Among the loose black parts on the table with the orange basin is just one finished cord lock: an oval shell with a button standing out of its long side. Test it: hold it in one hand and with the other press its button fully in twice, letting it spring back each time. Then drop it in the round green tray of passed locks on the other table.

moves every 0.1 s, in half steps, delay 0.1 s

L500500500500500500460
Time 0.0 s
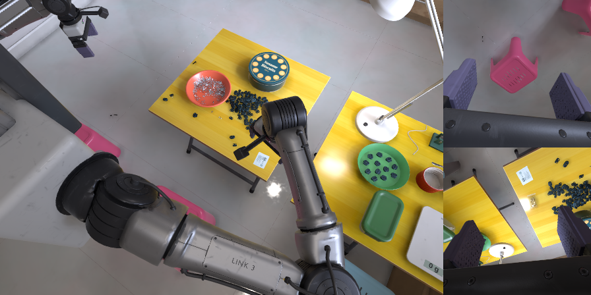C565 R531660325500599512432492572094e542632240 L381672433507600502507501400094e302644408

R493506507499504504500 L511506496500502498460e510518499
R483516520498510512500 L528516490499504496460e522544499
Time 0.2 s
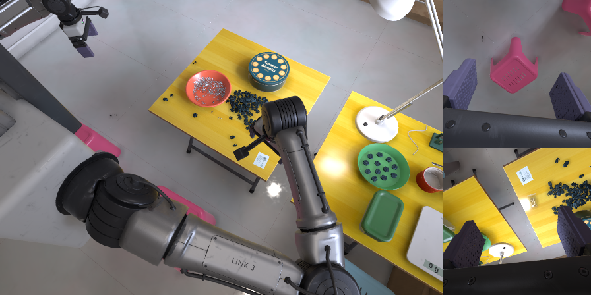C565 R531660325500599512432492573094e542632240 L381672433507600502507501400094e302644408

R470528536497518524500 L551532481499506492500e542566500
R458538550495524532500 L571544474499508490500e555576500
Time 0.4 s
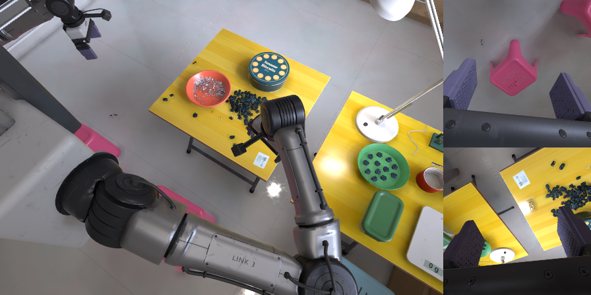C565 R528663327495599511436488576094e542634242 L385674431509600501505500400092e304649408

R451542558495528536500 L582550467498508488460e559572499
R449544559494530538500 L586552466498510486460e559564497
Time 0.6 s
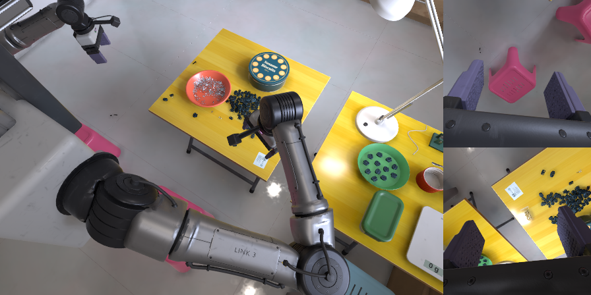C565 R523667333484598510445483582094e542641249 L393679428513599500502500400073e310657408

R447546561494530540500 L584552468498510486462
R447546561494530540500 L584552466498510486500
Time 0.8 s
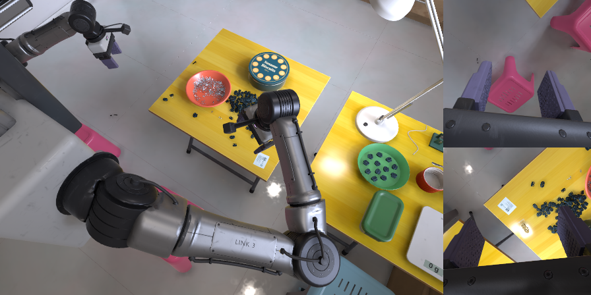C565 R518672340471595510458478588094e542647255 L402685425518598499498499400055e316663408

R449544561496528538500 L584550466498510486500
R451542561496528538500 L584550468498510486500
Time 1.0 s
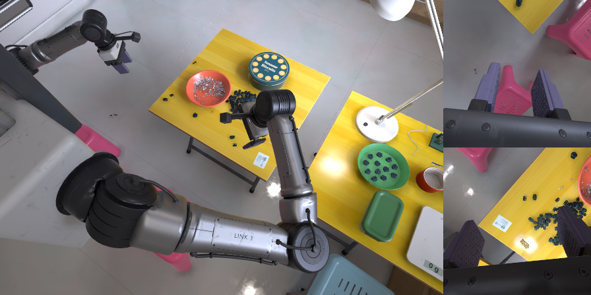C565 R512676346459590512471475592094e540654261 L411690421523597497495498400037e322669407

R451542561494530538500 L584550468498510486500
R451542561494530538500 L584552468498508486500
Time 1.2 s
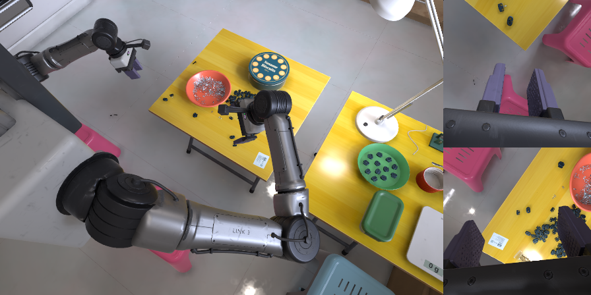C565 R507681353448584515484473595094e538660265 L420696418528596495491498400031e329675406

R451542561494530538500 L584552466500508486500
R451542561494530538500 L584552466500510486500
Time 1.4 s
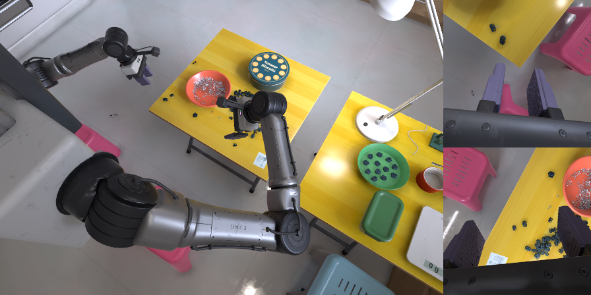C565 R502685359439577520498474597094e535666269 L429701414532594494488498401031e335680404

R458538554497526534500 L584550466498510486500
R468528542498520526500 L582550467498510486500e554530478
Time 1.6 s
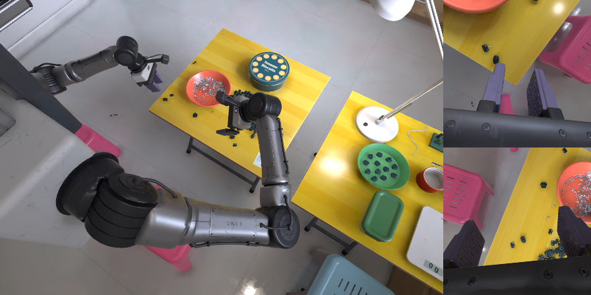C565 R497690366431568525512477597094e531672273 L438707411537593492484498401031e341684401

R482516526498514514500 L584552468498510486500e554526478
R494506511499506506500 L586552468498510486500e556524474
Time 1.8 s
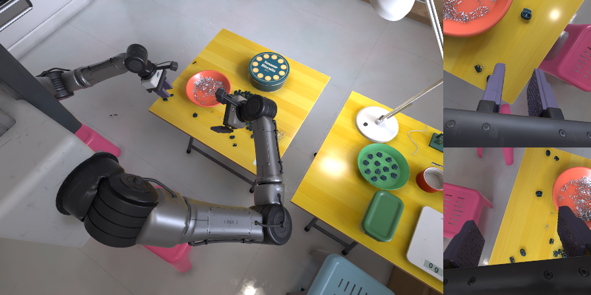C565 R493692370427562529520479596094e527676275 L446712407541591490480498402031e347687399

L586550466498510486500e559524472
L584550466498510486500e557522470
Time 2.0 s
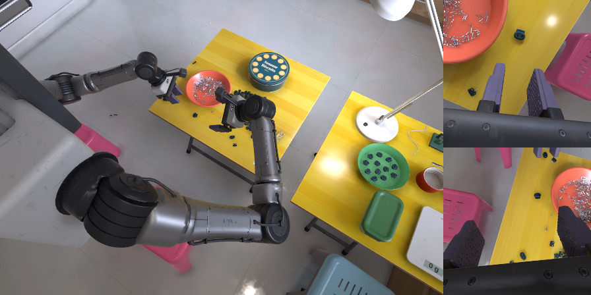C565 R493693370427561530522480595094e526677276 L456717404545588488477499403031e354690396

L571544472498508488500e550518473
L554534478499506490500e539512479
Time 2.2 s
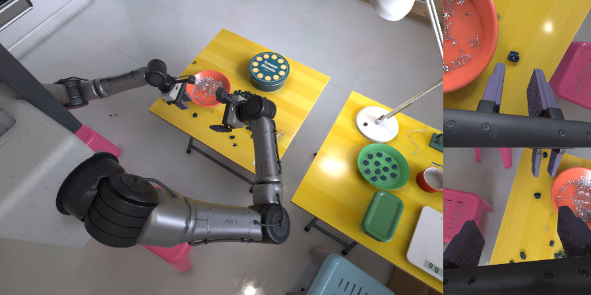C565 R493693370427561530522480595094e526677276 L465723400549586485473499404031e360692393

L532522489
hold
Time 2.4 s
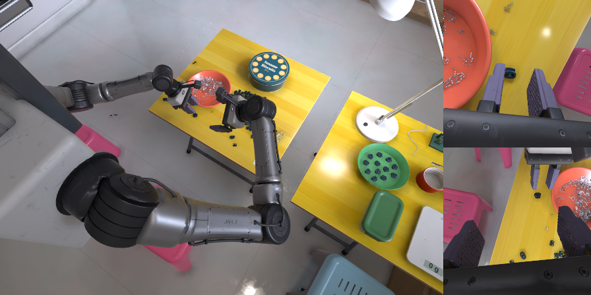C565 R493693370427561530522480595094e526677276 L470726398551584484471500404031e365694391

L500502502500500498500
L498500502
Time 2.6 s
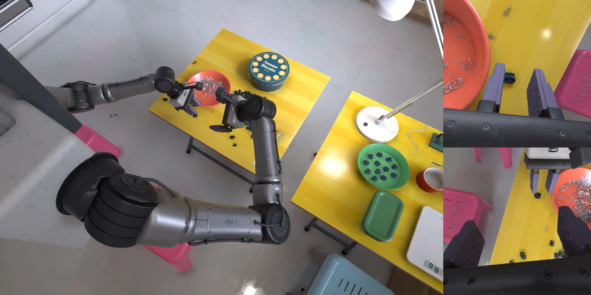C565 R493693370427561530522480595094e526677276 L471726398552584484471500404031e366694390

hold
L502510500500498500500
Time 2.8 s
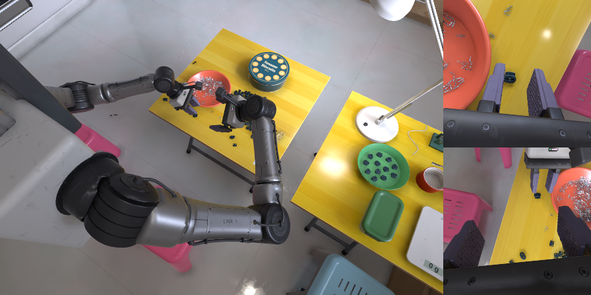C565 R493693370427561530522480595094e526677276 L470727398552584484471500404031e366694390

L503528505
L503540505500496500500
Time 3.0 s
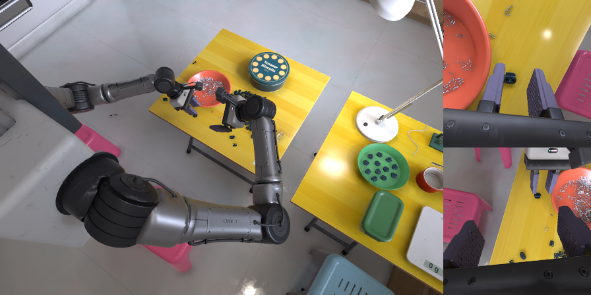C565 R493693370427561530522480595094e526677276 L471728398552584485472500404031e366694390

L503542505498496500500
L503538505498496500500
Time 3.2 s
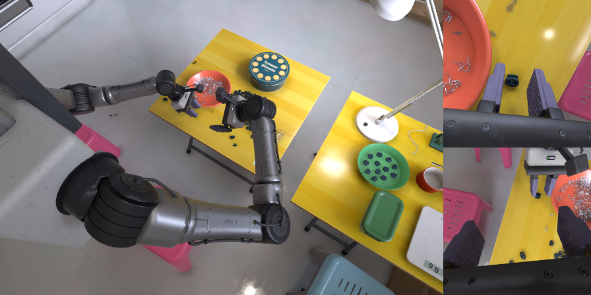C565 R493693370427561530522480595094e526677276 L471733399552584485473500404031e367695388

L501530504
R500500500 L500524502
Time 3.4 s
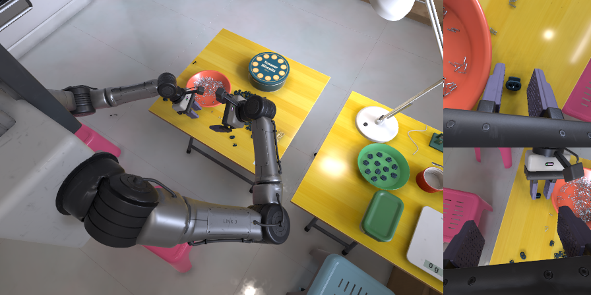C565 R493693370427561530522480595094e526677276 L471736399553584485474499403031e367696387

L498520500
L498516500
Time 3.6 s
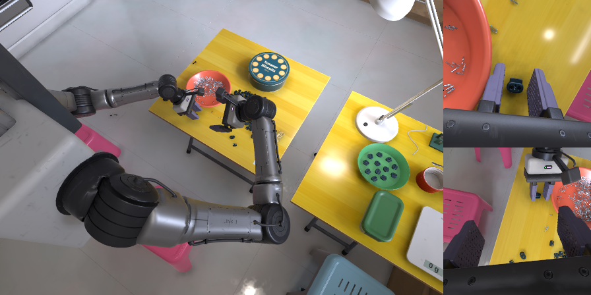C565 R493693370427561530522480595094e526677276 L471739399553584485474499403031e367696386

hold
hold
L500504498
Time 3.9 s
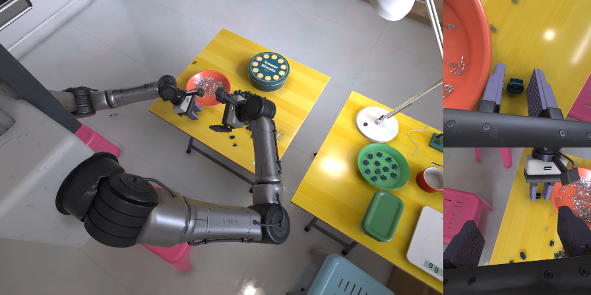C565 R493693370427561530522480595094e526677276 L471739399553584486474500403031e367696386

L502500500
hold
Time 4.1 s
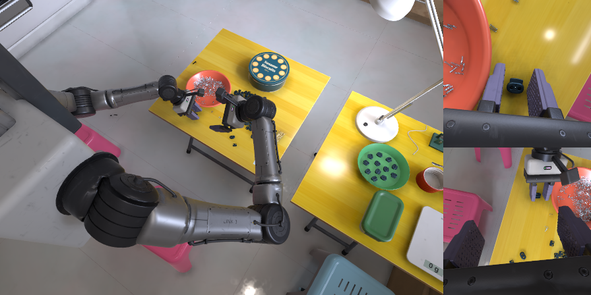C565 R493693370427561530522480595094e526677276 L471739399553584486474500403031e367696386

L502502500500500500469
hold
hold
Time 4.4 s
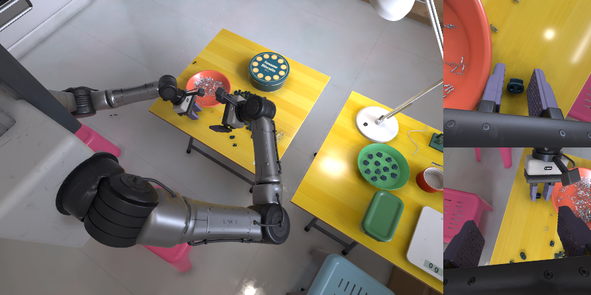C565 R493693370427561530522480595094e526677276 L471739399553584486474500403031e368696386

hold
hold
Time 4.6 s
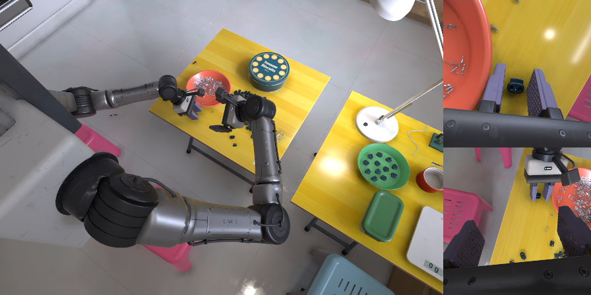C565 R493693370427561530522480595094e526677276 L471739400553584486474500403026e368696386

hold
L501500496
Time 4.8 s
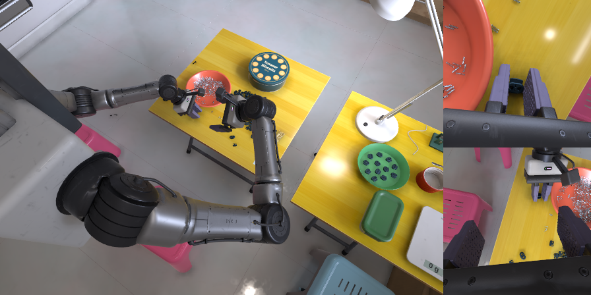C565 R493693370427561530522480595094e526677276 L471739400553584486474500403020e368696386

L500488498
L500470498e496492514
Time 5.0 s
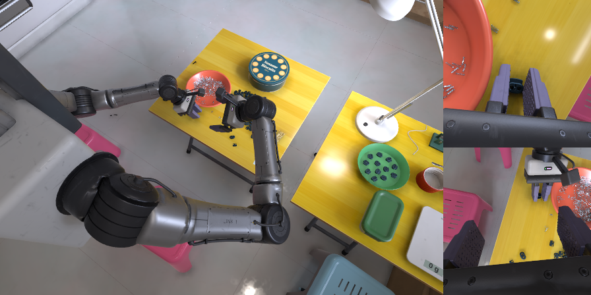C565 R493693370427561530522480595094e526677276 L471739399553584486474500403020e368696386

L500446502500500498500
R497502504 L500428502499502496500
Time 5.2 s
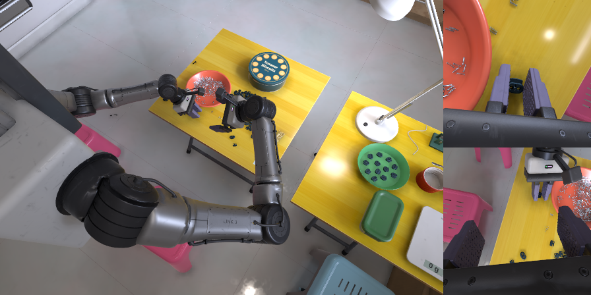C565 R493693370427561530522480595094e526677276 L472736399553584486474500403020e367696387

R486508516495504507500 L504410503494504485500
R469516530489506517500 L508402499490506474500
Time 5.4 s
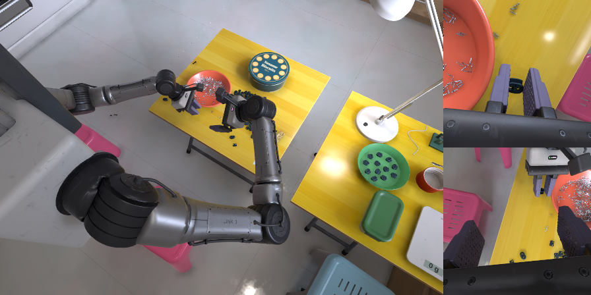C565 R493693370427561530522480595094e526677276 L471729399554583485474500403020e367695389

R450526549484510528500 L506398501489508468500e480492515
R436532561481514534500 L506400501489508466500e482492515
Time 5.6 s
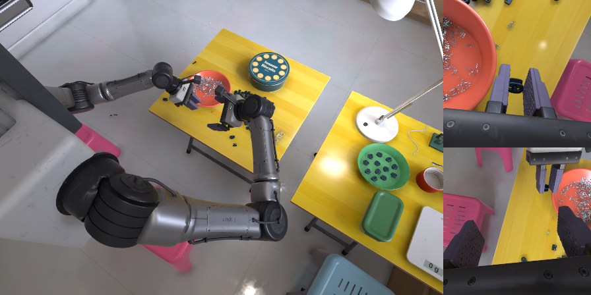C565 R490694373424558529525484596094e524679279 L472718399561577482472499404020e365694390

R431530557484510526500 L504416503492506473500
R436526539492506513500 L504440501493504481500
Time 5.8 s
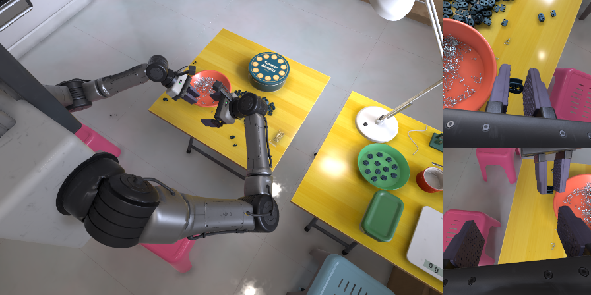C565 R484698380419551529531495595094e520683285 L473708399569569477469499405020e363693392

R452518521497502504500 L505468497496502489500
R468514510
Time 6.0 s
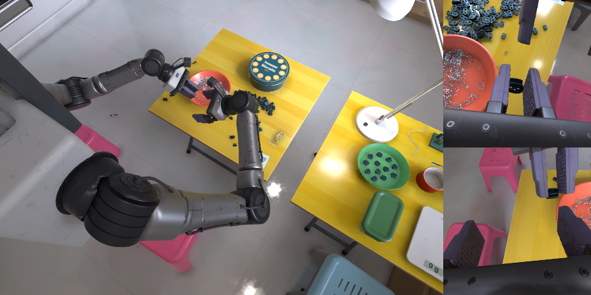C565 R477700385417547529533500594094e515686289 L473701400573563474467499405020e362693393

R485506506500500500500
hold
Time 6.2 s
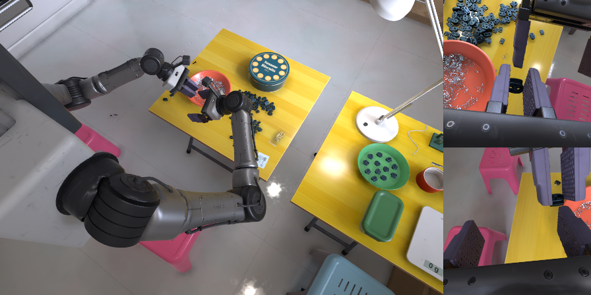C565 R473702386417547529533500594094e513688291 L473700399574562473467499406020e362693393

hold
hold
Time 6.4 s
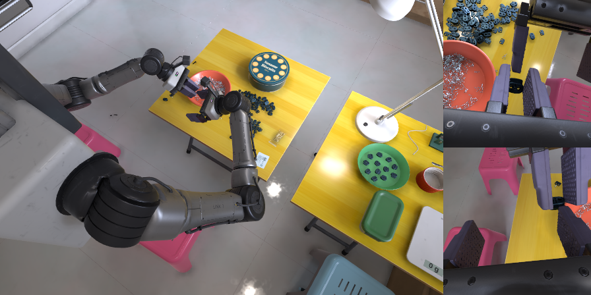C565 R472702386417547529533500594094e513688291 L473700399574562474467499406020e362693393

R492502501 L500500500
R481504503
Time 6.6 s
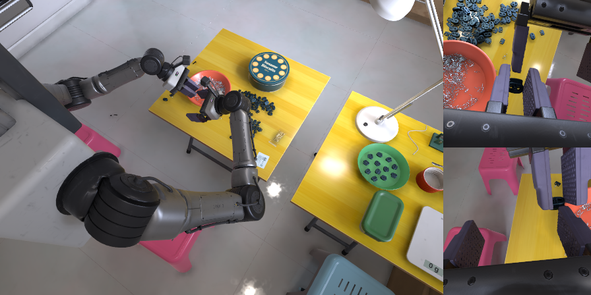C565 R472702386417547529533500594094e513688291 L473700399574562474467499406020e362693393

R479506505
R483506506
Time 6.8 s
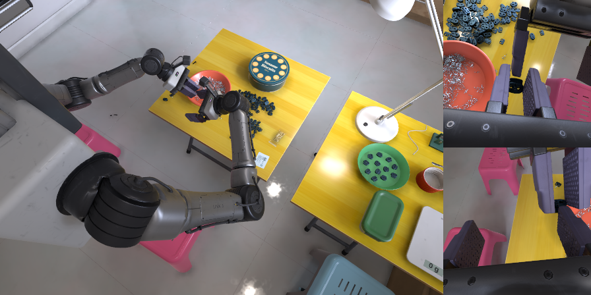C565 R471703386417547529533500594094e512688291 L474700399574562474467499406020e362693393

R487506504
R488506502 L504498499500500498500
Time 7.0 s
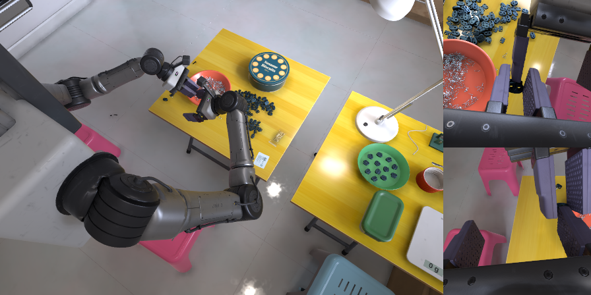C565 R469703387417547529533500594094e512689292 L473700399574562474467499406020e362693393

hold
hold
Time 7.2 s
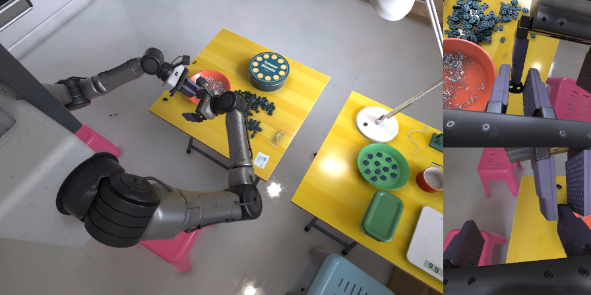C565 R469703387417547530534500594094e511689292 L473700400574562474467499406020e362692393

hold
R492502501
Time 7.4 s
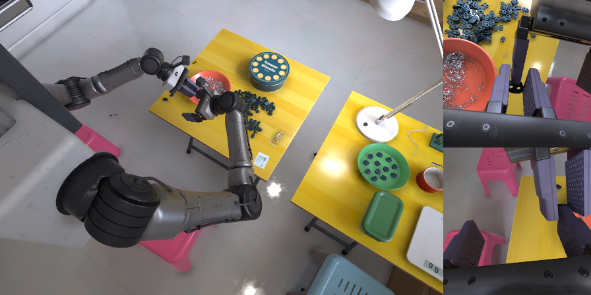C565 R468704387417547530534500594094e511689292 L473700400574562474467499406020e362692393

R494502499
R503498496
R511496494
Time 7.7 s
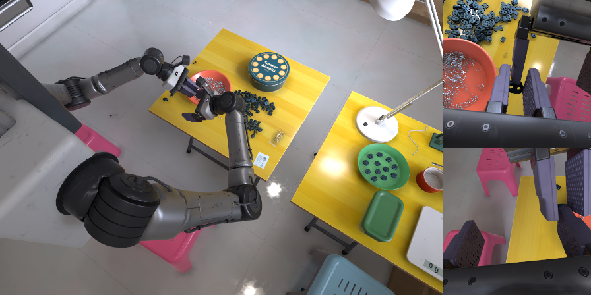C565 R468703387417547531534500594094e511689292 L473700400574562474467499406020e362692393

R513496494
R511498496
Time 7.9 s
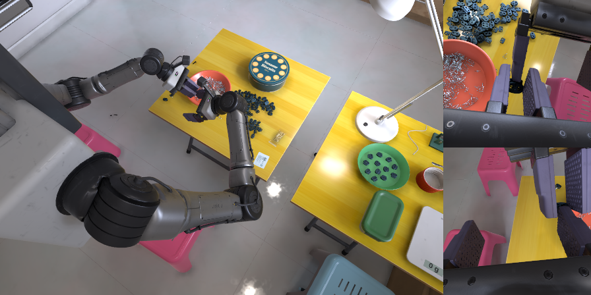C565 R470703387417547530534500594094e512689291 L473700399574562474467499406020e362693393

R508498497 L500500500
R502498498
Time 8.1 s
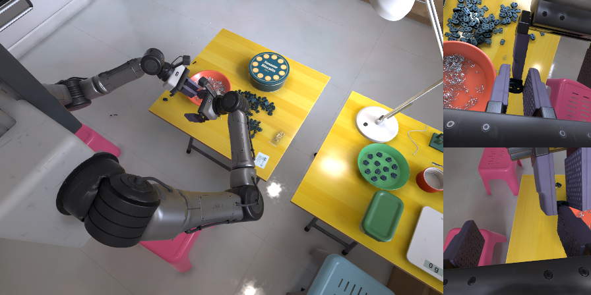C565 R471703386417547529533500594094e512688291 L474700399574561474467499406020e362693393

R496500501
R489504504
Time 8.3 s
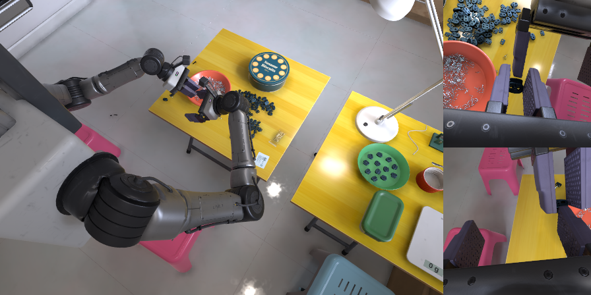C565 R471702386417547529533500594094e512688291 L474700399574561474467499406020e362693393

R487506504
R487506504
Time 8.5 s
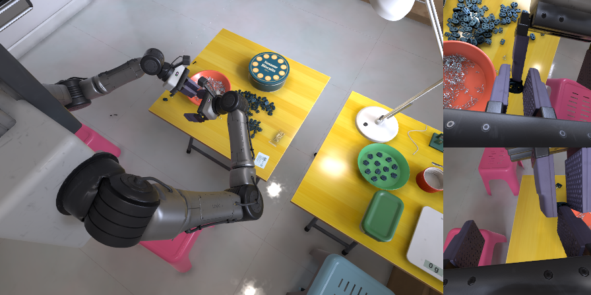C565 R470703387417547529533500594094e512688292 L473700399574562474467499406020e362693393

R487504504
R488504502
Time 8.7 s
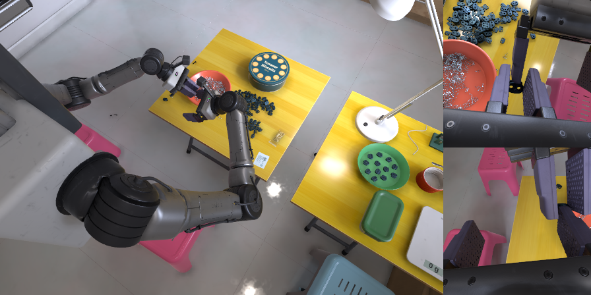C565 R469703387417547529533500594094e511689292 L473700399574562474467499406020e362693393

R490504503
hold
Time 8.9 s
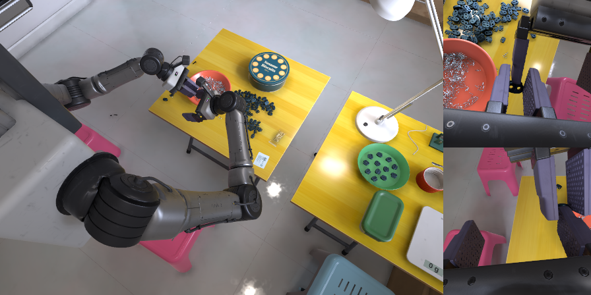C565 R469703387417547530534500594094e511689292 L473700400574562474467499406020e362693393

R492502501
hold
R494502499
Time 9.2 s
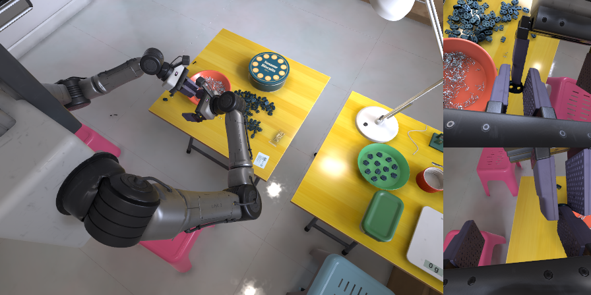C565 R468704387417547530534500594094e511689292 L473700400574562474467499405020e362692393

R505498497
R518492490
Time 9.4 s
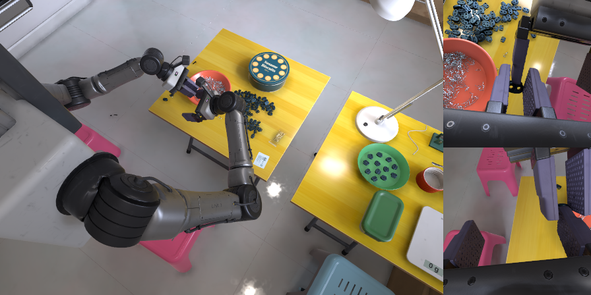C565 R468703387417547530534500594094e511689292 L473700400574562474467499405020e362692393

R536488487
R551484483
